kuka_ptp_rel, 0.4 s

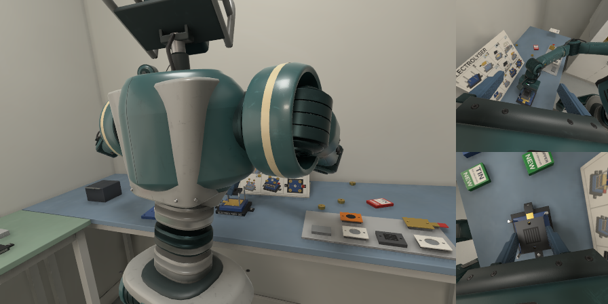R joints 66 -3 -79 79 -107 78 -28, 397 163 86, -9 34 -94, 97 26 0, 55. L joints 35 69 18 133 -65 85 -5, 330 230 428, 48 -67 -56, -85 -51 -12, 110. Torso joints 487. Base. Camera -317 -357 419, 79 58 -20, 58 -81 -8

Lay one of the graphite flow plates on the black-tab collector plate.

R: PTP_REL {A1 -2.29, A2 -0.14, A3 -1.83, A4 -2.07, A5 -1.48, A6 -2.78, A7 -1.59}
R: GRIP(49.9)
